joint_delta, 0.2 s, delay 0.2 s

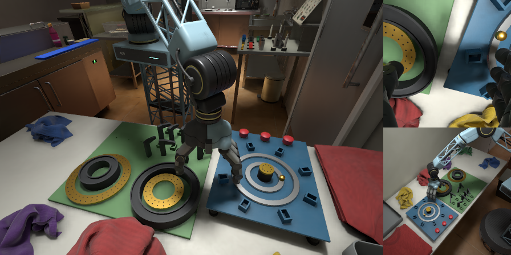R joints -36 55 24 82 -26 48 -48, 558 603 116, 0 1 -100, -44 90 1, 135, tips 0 -79 177, 30 78 179, 0 79 179, -30 79 179. Torso joints 574. Camera 889 744 533, -70 -39 -60, -47 88 -3

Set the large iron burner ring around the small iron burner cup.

R567496496535493473449505t500497499i500502499m500502499r500502499
